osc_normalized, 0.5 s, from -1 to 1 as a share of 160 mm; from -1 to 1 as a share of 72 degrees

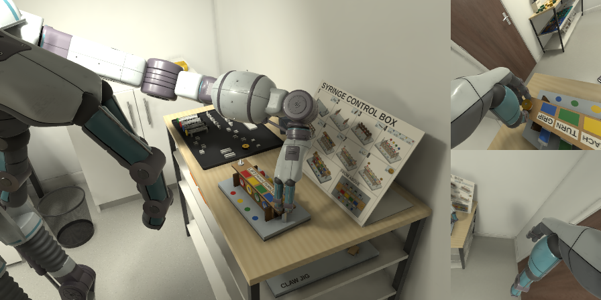R 591 -364 534, 0 0 -100, 100 0 0, 119, tips 21 -14 152, 30 130 154, 6 130 155. L 785 134 98, 0 0 -100, 11 99 0, 21, tips 11 -39 151, 34 -82 154, 8 -79 153. Base. Camera 770 -581 729, -16 82 -54, 99 15 -7

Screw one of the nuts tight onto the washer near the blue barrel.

[0.000, 0.000, 0.000, 0.000, 0.000, 0.000, -1.00, 0.000, 0.000, 0.000, 0.000, 0.000, 0.000, 0.000, 0.000, 0.000, -0.017, -0.016, 0.003, 0.000, 0.000, 0.043, 0.67, 0.000, 0.000, 0.000, 0.000, 0.000, 0.000, 0.003, 0.011, 0.004, 0.000, 0.000, 0.000]
